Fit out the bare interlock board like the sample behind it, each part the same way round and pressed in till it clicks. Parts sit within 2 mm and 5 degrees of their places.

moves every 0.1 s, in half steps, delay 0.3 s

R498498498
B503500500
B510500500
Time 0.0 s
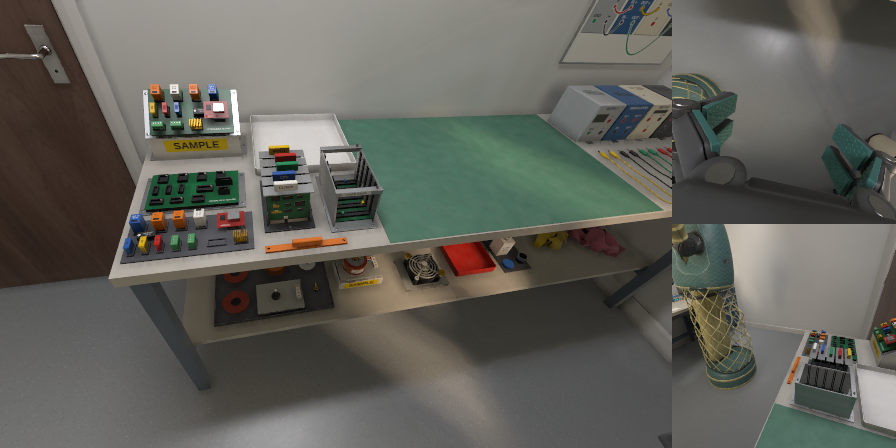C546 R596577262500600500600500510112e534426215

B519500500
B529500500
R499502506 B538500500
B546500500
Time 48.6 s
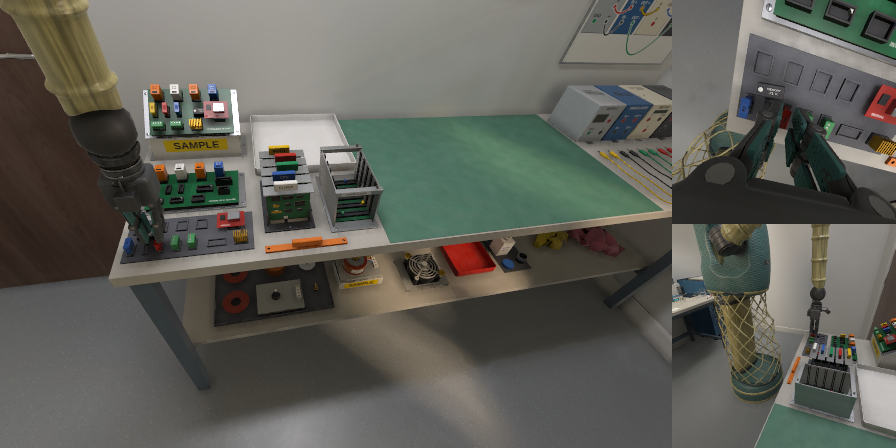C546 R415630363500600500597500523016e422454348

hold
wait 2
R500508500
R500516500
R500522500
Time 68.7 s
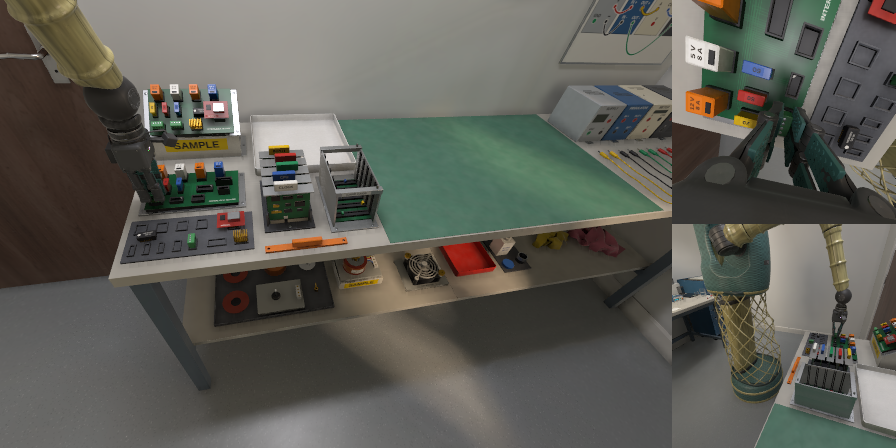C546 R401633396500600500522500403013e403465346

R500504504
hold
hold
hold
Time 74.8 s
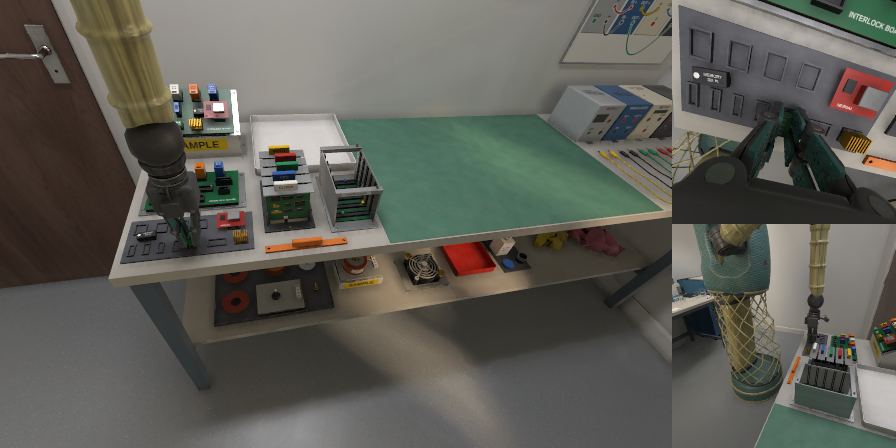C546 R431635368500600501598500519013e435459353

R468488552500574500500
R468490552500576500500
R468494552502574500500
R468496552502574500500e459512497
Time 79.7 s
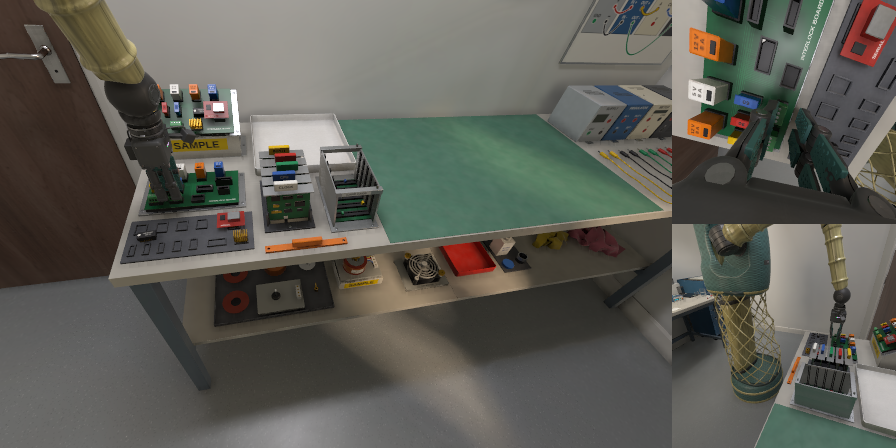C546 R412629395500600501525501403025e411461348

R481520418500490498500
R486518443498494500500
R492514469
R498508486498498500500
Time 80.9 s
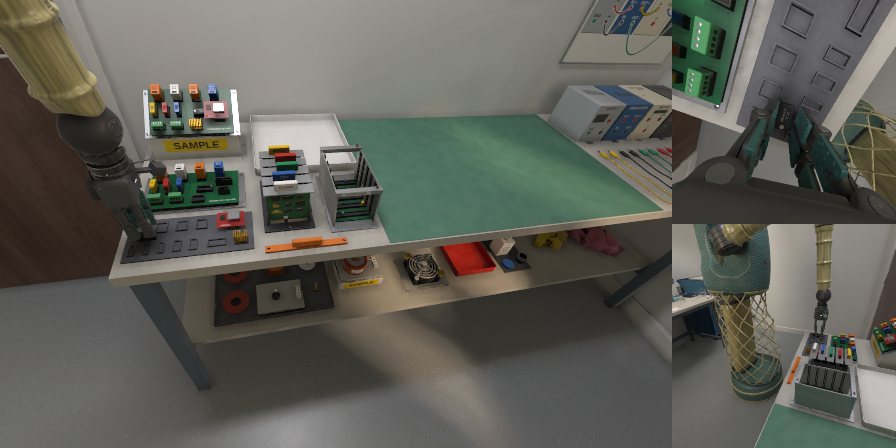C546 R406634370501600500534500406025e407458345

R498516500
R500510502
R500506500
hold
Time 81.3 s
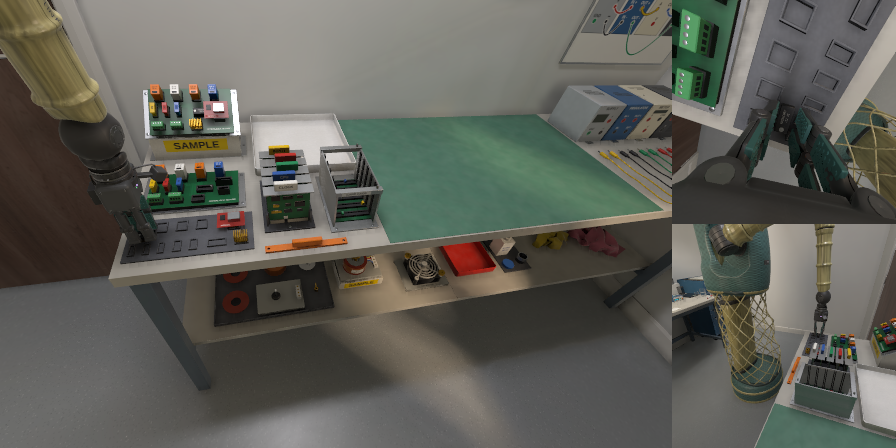C546 R405637369501600500532500405025e407461346

R500502500
R500500500500500500483
hold
hold
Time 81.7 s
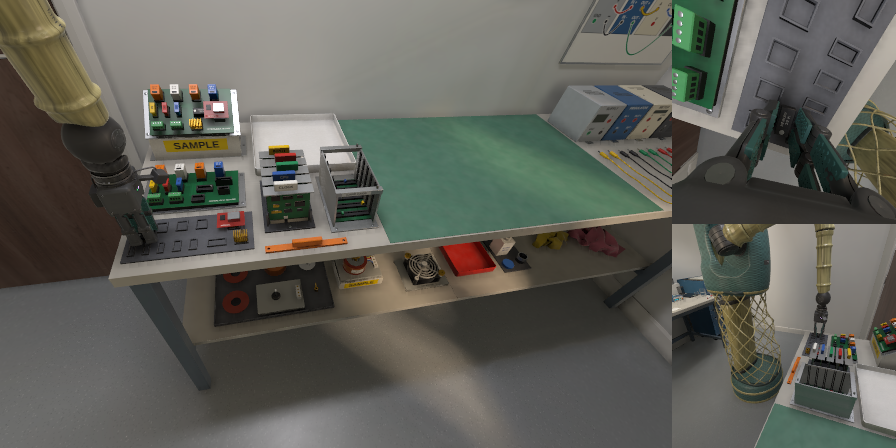C546 R405638369501600500532500405025e407462347

hold
hold
hold
R500488500
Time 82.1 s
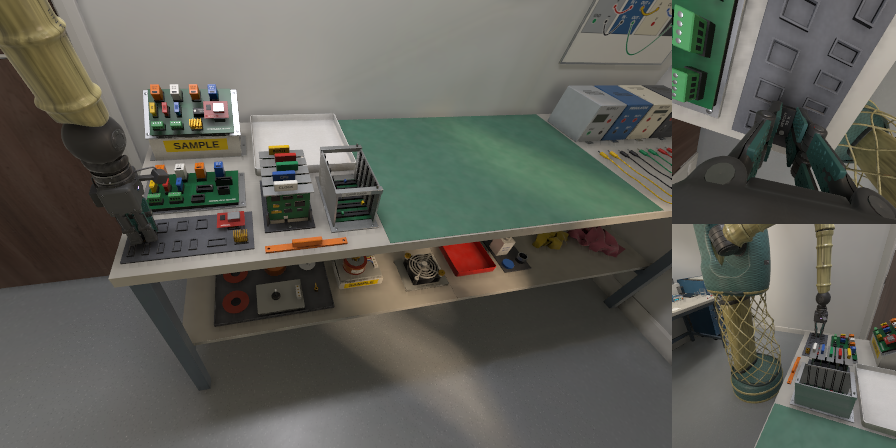C546 R405638369501600500532500405017e407462347

R502474504
R510460521500502500500
R519452544
R532456567500504500500
R539468582500506500500
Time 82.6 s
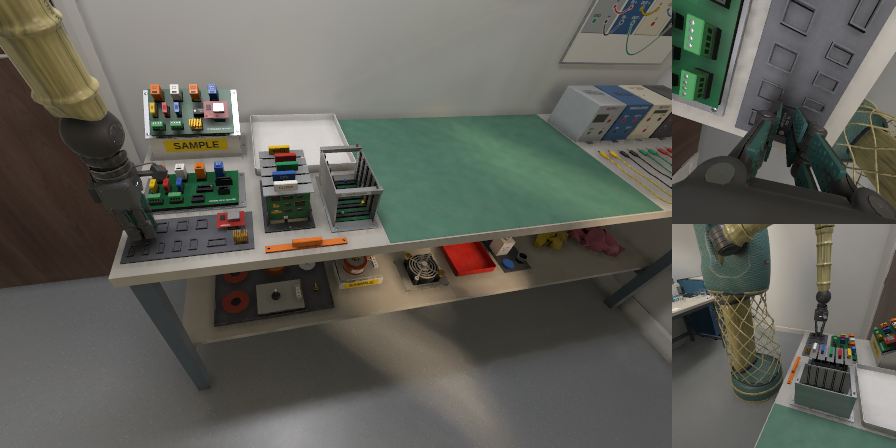C546 R406635370501600500532500405017e407460346

R542480588500506500500
R544488590502506500500
R544496590502506500500
R540502588502506500500
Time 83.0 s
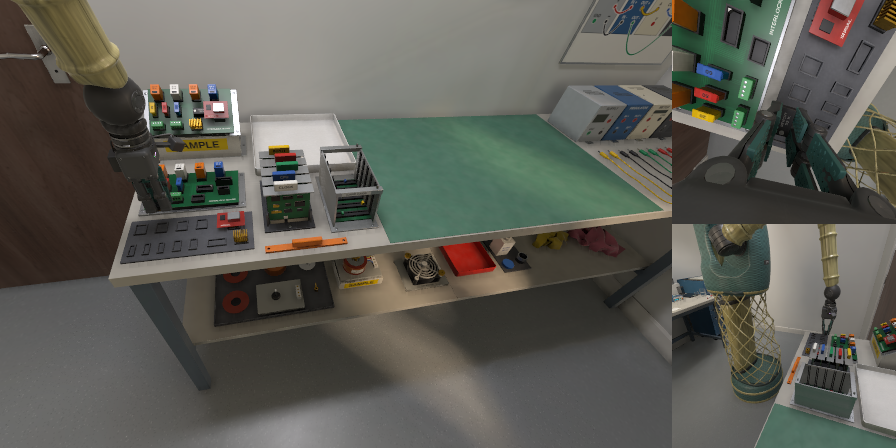C546 R413626385500600500529500404017e411455345

R537512576
R529518561502504500500
R516520536
R508516517
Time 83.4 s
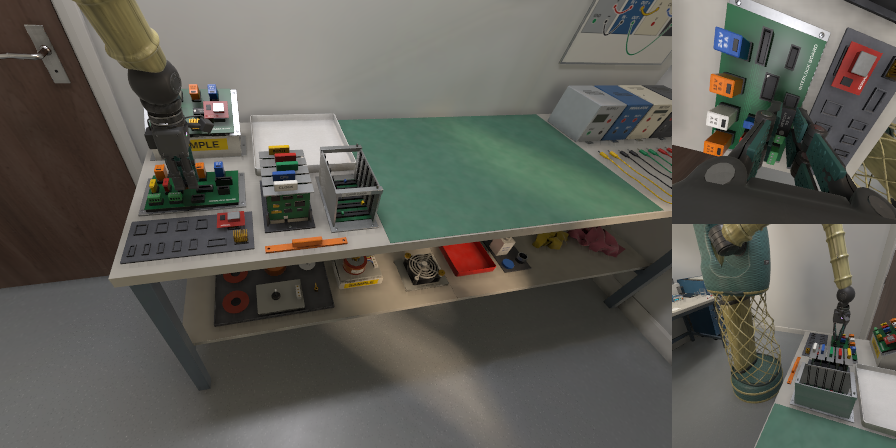C546 R422626404500600500525500403017e417460349

R502510504
hold
hold
hold
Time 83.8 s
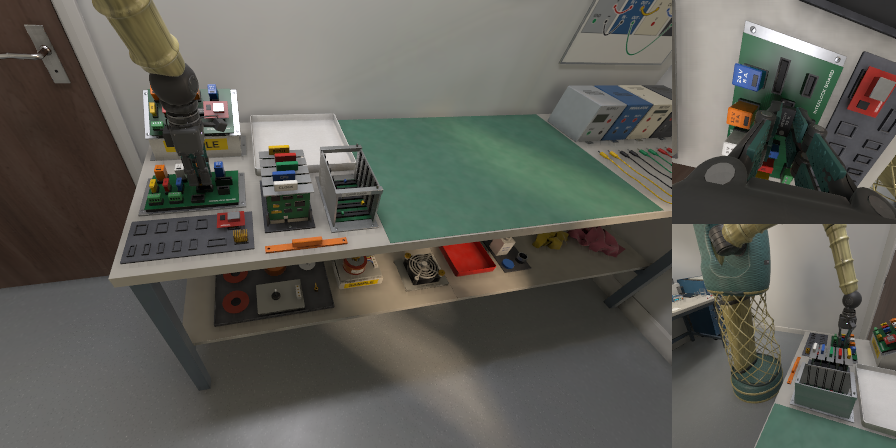C546 R425630411500600501523501403017e420466353

hold
R498504500498502500500
R498508500
R500510500
R500512500
R500518500
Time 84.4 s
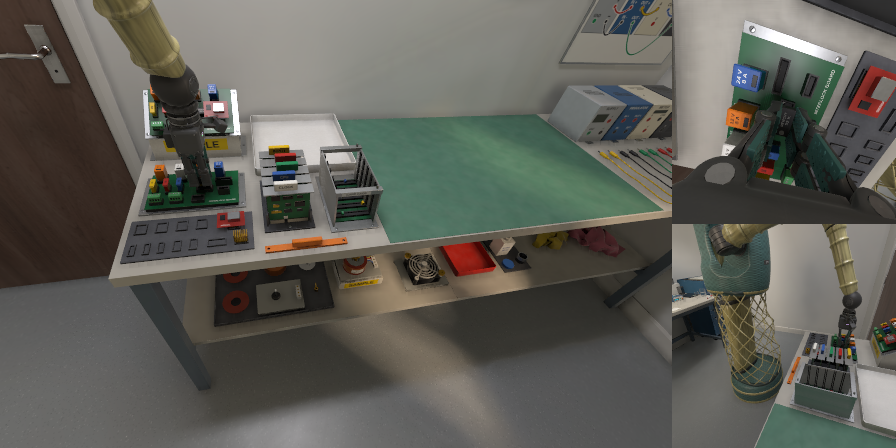C546 R425631411500600500522500403017e420467353

R500524500
R500534500
R500544498
R500550498
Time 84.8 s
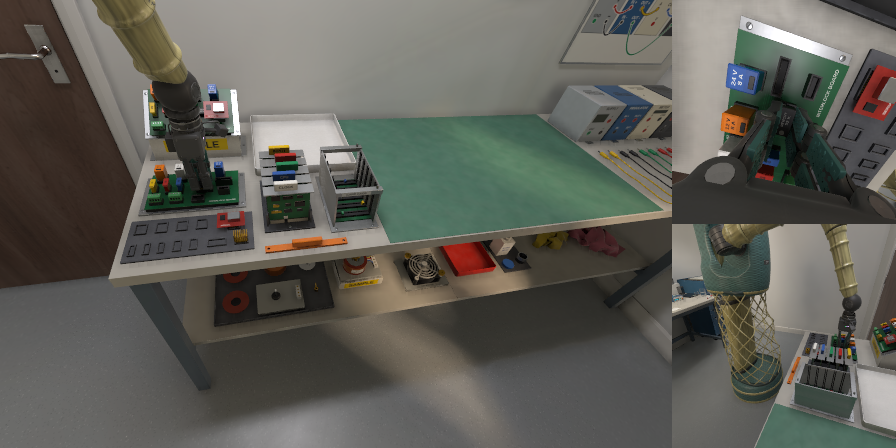C546 R425634411500600500522500403017e420471354

R500552498
R500536498
R500518498e513506505
R500506498e510496501
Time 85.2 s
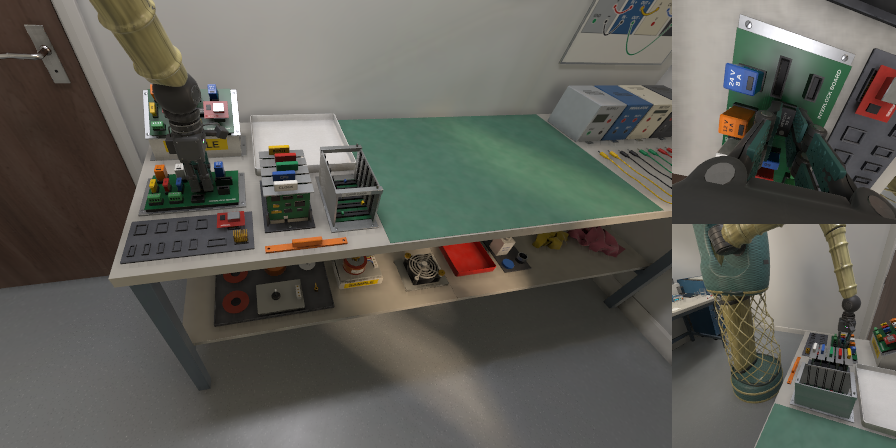C546 R425634411500600501522501403017e420472355

R500496498
R500492498
hold
hold
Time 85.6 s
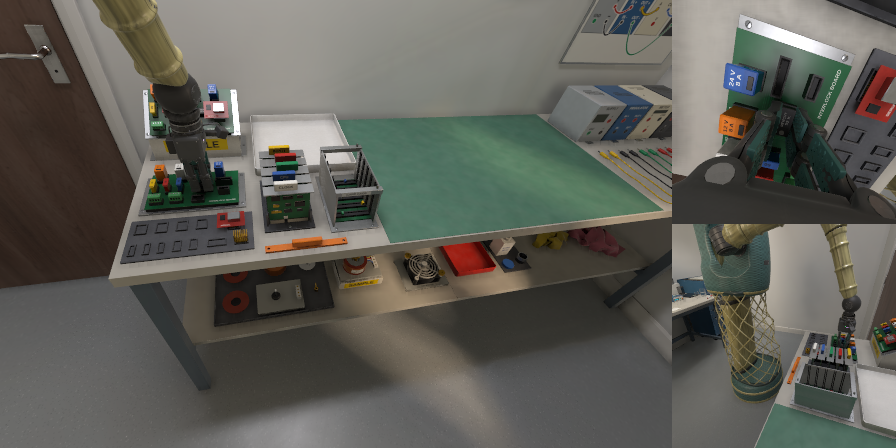C546 R425634411500600501522500403017e421471354

R500492500498500500510
R500492500498500500508
hold
R500500498
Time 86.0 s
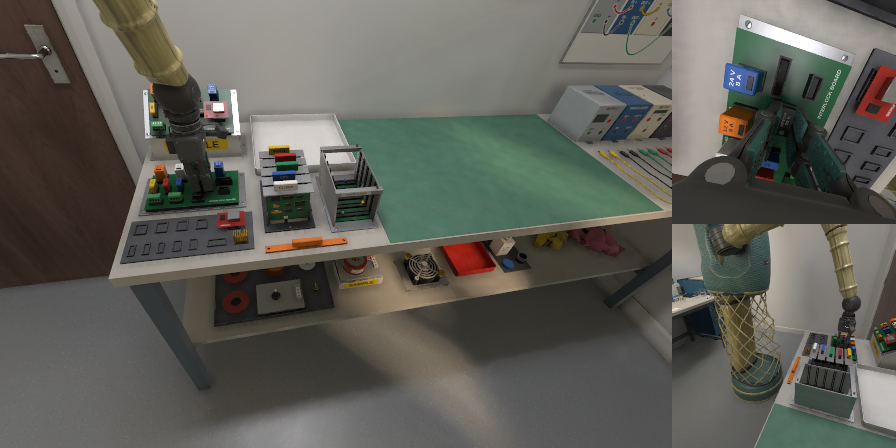C546 R425634411500600500522500403021e421470354

hold
hold
hold
R500490498
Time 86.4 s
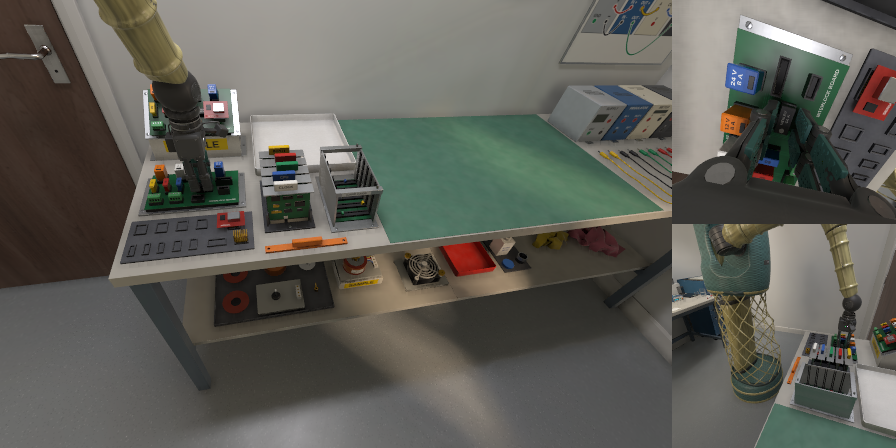C546 R425633411500600500522500403025e421470354

R504480496
R518478478
R533480458500500500503
R551486438
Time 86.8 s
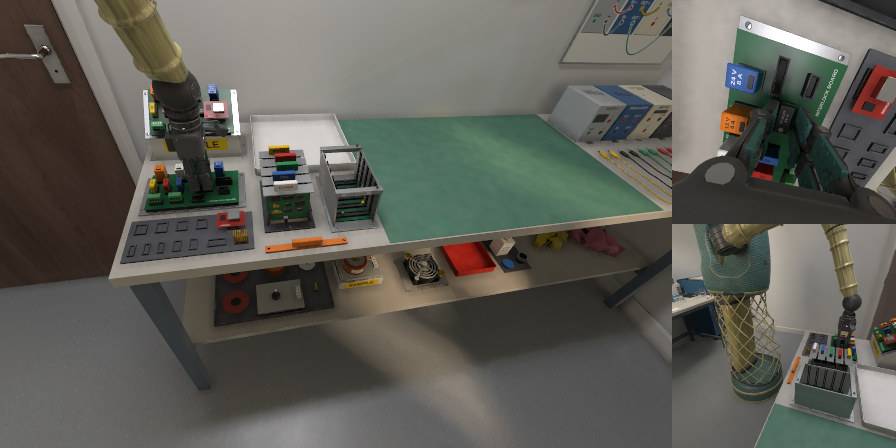C546 R425632411500600500522500403025e421469354

R560492427
R563498420
R563502420
R565504420
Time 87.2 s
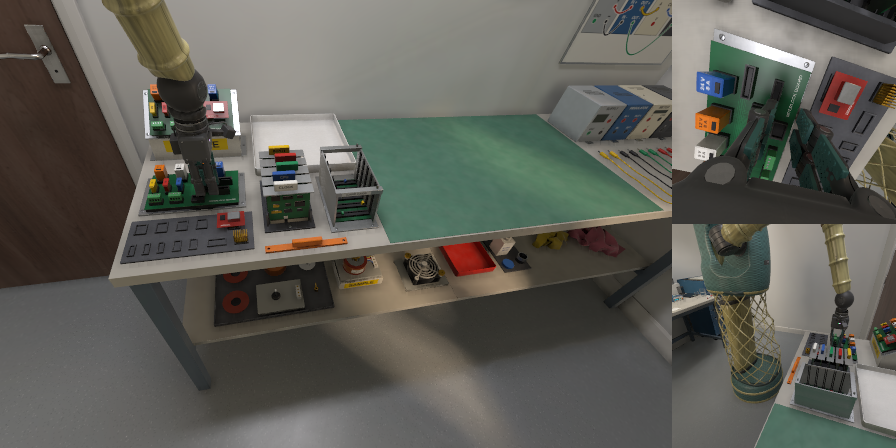C546 R434629401500600500522500403028e426462353

R564506422
R555508431500498498500
R544510445
R530510462
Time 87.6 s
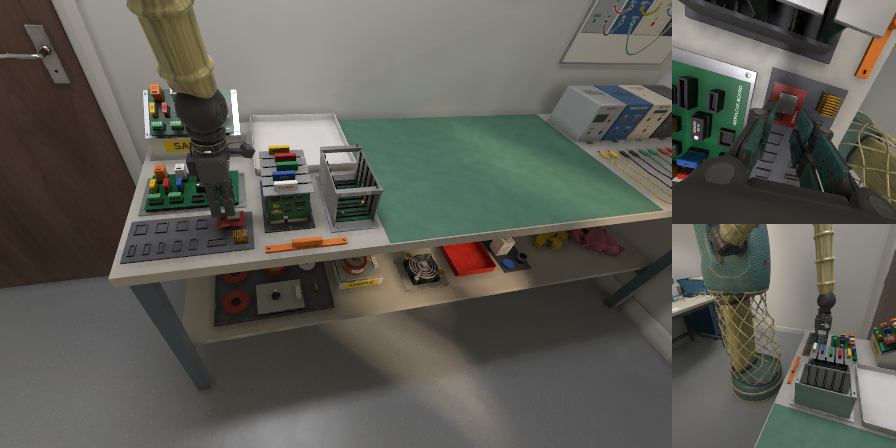C546 R448629384500600500522500403028e440456353

R518508478
R507504491
R502500496
hold
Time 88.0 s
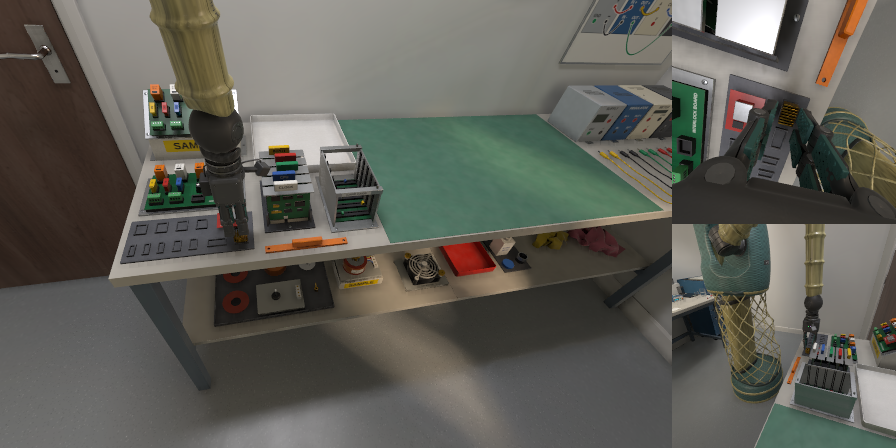C546 R457631373501600500523500403028e452455353

hold
hold
R500508502500502502500
R502516504
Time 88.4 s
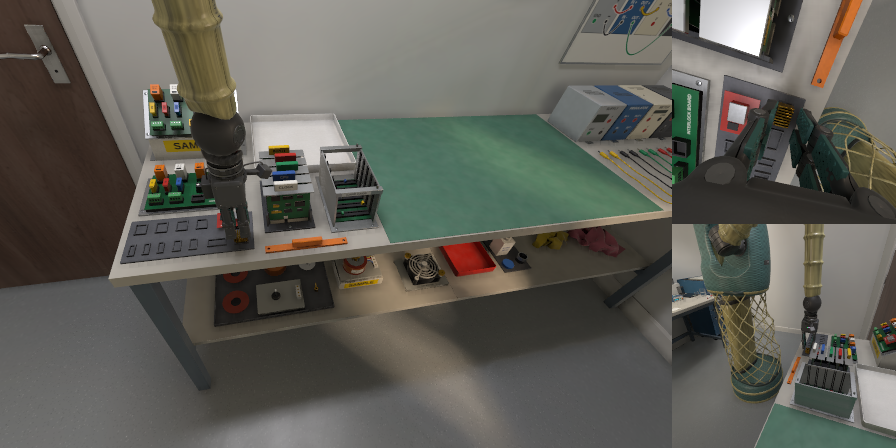C546 R457632373501600500523500403028e452455353

R502524502
R500526500
R498518500
R500508500
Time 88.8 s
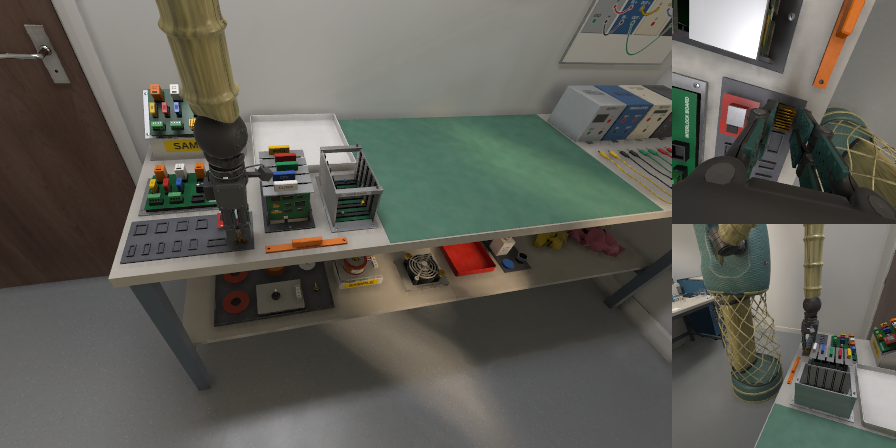C546 R457634373500600500522500403028e454457354

hold
hold
R500500500500500500483
hold
